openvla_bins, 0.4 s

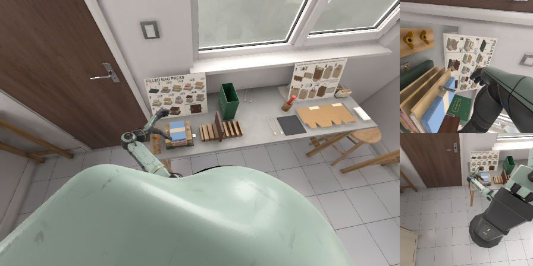R -188 -44 918, 85 6 52, -21 -87 44, 115, tips 19 -31 137, 27 144 137, 5 143 138, -16 144 133. Base. Head 34 60. Camera 1661, 0 -50 -86

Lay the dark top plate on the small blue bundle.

128 123 119 128 128 128 255 128 128 128 128 128 128 128 128 128 128 128 128 128 128 128 128 128
